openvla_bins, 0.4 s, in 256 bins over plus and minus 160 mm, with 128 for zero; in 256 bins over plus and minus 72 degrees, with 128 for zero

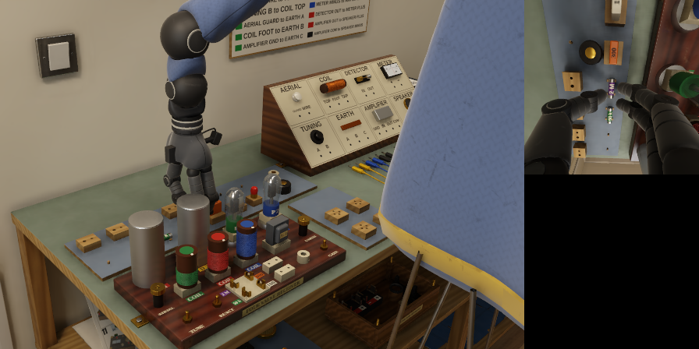R -151 73 1215, -4 90 44, 68 34 -65, 16, tips 0 -19 174, 15 18 177, -15 19 176. Base. Camera 670, 4 -89 -44

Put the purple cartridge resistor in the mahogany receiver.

128 137 132 128 128 128 32 128 124 130 128 131 129 128 130 129 128 128 128
